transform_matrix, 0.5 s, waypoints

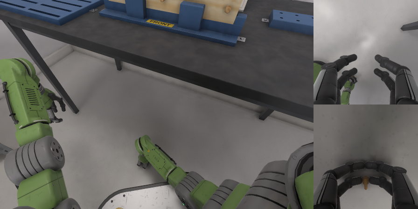R 408 6 -2, 0 0 -100, -77 63 0, 0, tips 19 -8 131, 18 6 131, -18 14 130, -18 -15 131. L 552 383 379, 0 0 -100, 100 -1 0, 39, tips 19 28 147, 18 -28 146, -18 -28 146, -18 28 146. Base. Head -9 52. Camera 107 -10 938, 61 -9 -78, -15 -99 0
right matrix: -0.632 -0.775 0.003 0.408 -0.775 0.632 0.000 0.006 -0.002 -0.003 -1.000 -0.002; gripper: 0.000; thumb: 0.019 -0.008 0.131; index: 0.018 0.006 0.131; middle: -0.018 0.014 0.130; ring: -0.018 -0.015 0.131
left matrix: 0.008 1.000 0.002 0.552 1.000 -0.008 0.003 0.383 0.003 0.002 -1.000 0.379; gripper: 0.039; thumb: 0.019 0.028 0.147; index: 0.018 -0.028 0.146; middle: -0.018 -0.028 0.146; ring: -0.018 0.028 0.146
base: 0.000 0.000 0.000
head: -0.150 0.900

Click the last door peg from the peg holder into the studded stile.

right matrix: -0.625 -0.781 -0.001 0.408 -0.781 0.625 -0.004 0.006 0.004 -0.001 -1.000 -0.002; thumb: 0.019 -0.001 0.126; index: 0.018 -0.007 0.123; middle: -0.018 0.002 0.124; ring: -0.018 -0.003 0.124
left gripper: 0.040; thumb: 0.019 0.028 0.146; ring: -0.018 0.029 0.147
